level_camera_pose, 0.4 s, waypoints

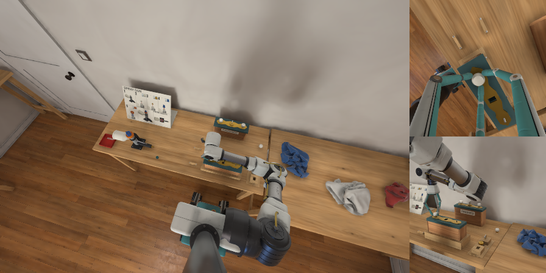R 42 1067 365, 0 100 0, 97 0 26, 32, tips 0 -21 198, 23 5 199, -13 18 199. Base. Camera 1245, 0 89 45, 100 0 0
R510767341500600500597500526032t500500500i500500500m500500500 B500500500

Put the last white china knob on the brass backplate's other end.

R514760342500600500595500530055t500487501i508511501m484501501
